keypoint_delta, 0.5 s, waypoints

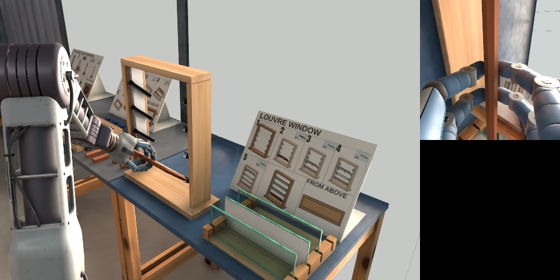R -203 523 994, 54 64 54, 44 -77 46, 7, tips 18 -10 147, 18 13 146, -18 13 146, -18 -10 146. Camera 676, 0 41 91, 100 0 0

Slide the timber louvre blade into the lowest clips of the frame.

R514517513503495504497505498t500531480i500457471m500459472r500539472
